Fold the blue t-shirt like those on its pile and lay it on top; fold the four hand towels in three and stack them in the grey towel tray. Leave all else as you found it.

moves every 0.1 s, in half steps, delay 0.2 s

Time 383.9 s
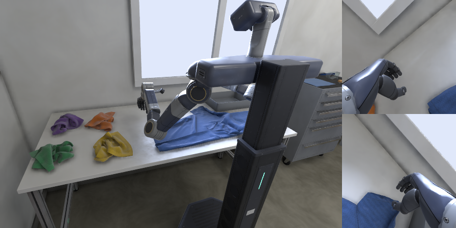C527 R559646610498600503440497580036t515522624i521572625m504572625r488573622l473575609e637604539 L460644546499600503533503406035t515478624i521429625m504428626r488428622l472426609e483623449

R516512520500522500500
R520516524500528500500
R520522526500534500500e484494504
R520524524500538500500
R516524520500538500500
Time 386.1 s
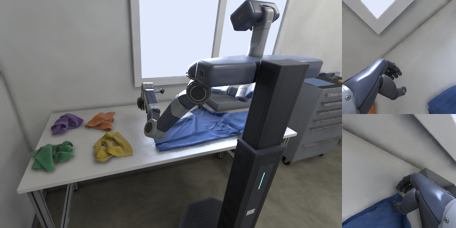C527 R566666620500600502504498600036t515521624i521572625m504572625r488573622l473575609e623605538 L460644546499600503533503406035t515478624i521429625m504428626r488428622l472426609e483623449

hold
Rt501500500
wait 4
Rt502500501
hold
hold
hold
R504506496t501505500i500497500m500497500r500496500l500497500
R504506494t501506500i500496501m500496501r500495500l500496500
R502506492i500496500m500496500r500495500l500496500
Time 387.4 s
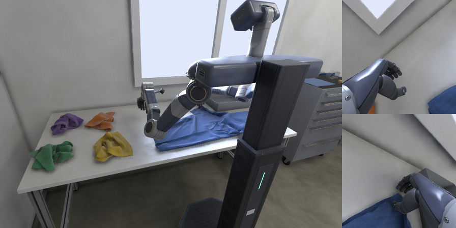C527 R566666621500600502504498600036t514521625i521572625m504572625r488573622l473575609e622605538 L460644546499600503533503406035t515478624i521429625m504428626r488428622l472426609e483623449

R502506492t500506500i500495500m500495500r500495500l500495500
R504506492t500505500i500494500m500495500r500495500l500495500
R504506492t501505500i500495500m500495500r500495500l500495500
R504506492t501505500i500494500m500495500r500495500l500495500
R504504492t501506500i500494500m500495500r500495500l500494500
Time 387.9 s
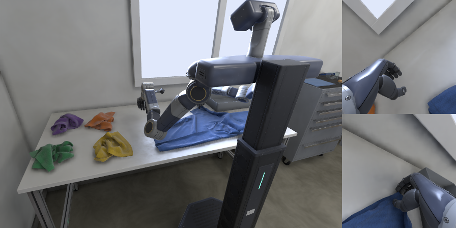C527 R566666619500600502504498600021t514529625i521564626m504564625r488564622l472567609e624606538 L460644546499600503533503406035t515478624i521429625m504428626r488428622l472426609e483623449

R504506492t501506500i500494500m500495500r500495500l500494500
R504506494t500506500i500494500m500495500r500495500l500494500
R504506492t500506500i500494500m500495500r500495500l500494500
R504506492t500506500i500494500m500495500r500495500l500494500
R504506492t500506500i500493499m500495500r500495500l500494500
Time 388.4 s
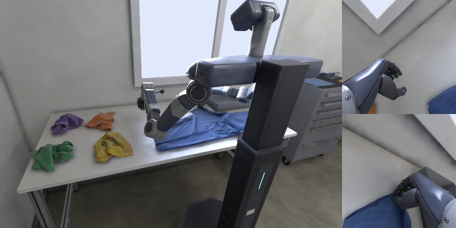C527 R566666618500600502504498600005t515537625i521555626m504557625r488556622l472558610e625607537 L460644546499600503533503406035t515478624i521429625m504428626r488428622l472426609e483623449

Rt500507499i500493498m500494499r500495500l501494500
Rt500507499m500494499r500495500
R504508496t501510496i499492497m500496498
Rt503527488i497484493m501492495
Rt506541477i496476488m501488493
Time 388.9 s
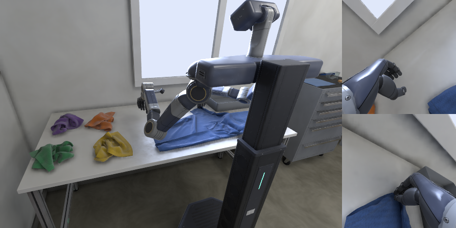C527 R566666617500600503504497600000t515540626i522552626m504552627r488548622l473549610e625607537 L460644546499600503533503406035t515478624i521429625m504428626r488428622l472426609e483623449

R504508498t507545472i498473486m501486492
hold
Rt507541474
hold
Rt505540474m497485492
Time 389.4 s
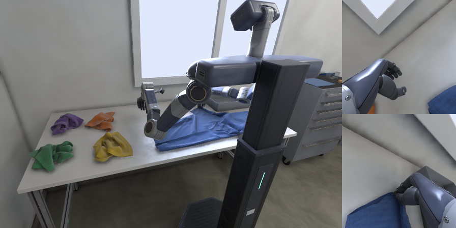C527 R566667617500600503504497600000t516545624i522549625m508554626r488547622l473549610e625607537 L460644546499600503533503406035t515478624i521429625m504428626r488428622l472426609e483623449

R502498498
R504490496500498500500
R506480496502498500500
R506464490504496500500t508537476
R506448486504494502500
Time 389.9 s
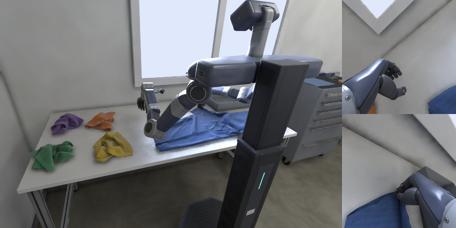C527 R566665616501600503503497600000t513549622i522547625m501554627r488547622l473549610e626608537 L460644546499600503533503406035t515478624i521429625m504428626r488428622l472426609e483623449

R506440482504492502500
R508436478504490500500
R510436472504490500500e534494501
R511438468504490500500
R513442462502488500500
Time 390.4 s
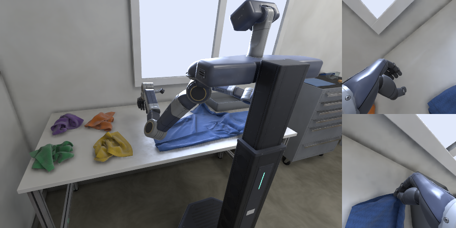C527 R568651612500600507496493600000t512550622i522547625m501555627r488547622l473549610e635608537 L460644546499600503533503406035t515478624i521429625m504428626r488428622l472426609e483623449

R513446458502488500500
R513450458502488500500m504483491
R513456456502488500500
R517458452500488500500t508535477e532498493
R519458448500486500500
